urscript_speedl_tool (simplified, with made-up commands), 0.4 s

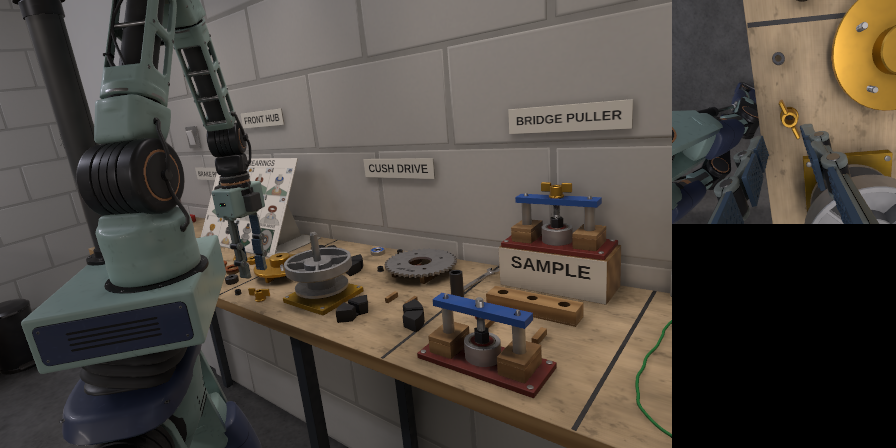R -240 344 978, 0 100 -1, 56 1 83, 40. Base. Camera 436, -4 27 96, 99 14 0

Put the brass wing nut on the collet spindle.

speedl(in_tool([0.007, 0.002, 0.058, 0.00, 0.00, 0.00]), a=5)
rq_move(182)
set_base([0.000, 0.000, 0.000])
